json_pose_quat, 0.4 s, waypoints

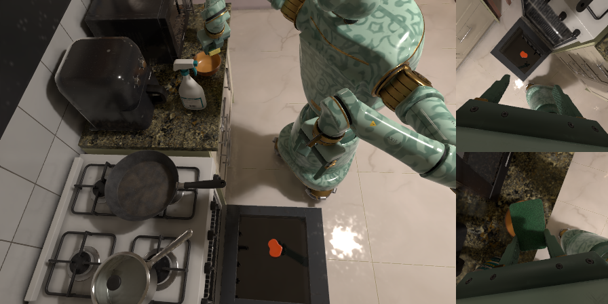R 427 -345 965, -2 -38 -93, -100 4 1, 46. L 455 248 1025, 20 -1 -98, -8 -100 0, 87. Camera 758 436 1715, -17 -43 -89, -85 52 -8
{"right": {"position": [0.427, -0.345, 0.965], "rotation": [0.142, 0.679, -0.708, 0.130], "gripper": 0.046}, "left": {"position": [0.455, 0.248, 1.025], "rotation": [0.002, 0.994, -0.039, 0.099], "gripper": 0.087}}

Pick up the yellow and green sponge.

{"right": {"position": [0.401, -0.285, 0.972], "rotation": [0.165, 0.563, -0.804, 0.098], "gripper": 0.043}, "left": {"position": [0.461, 0.216, 1.013], "rotation": [0.002, 0.988, -0.059, 0.146]}}
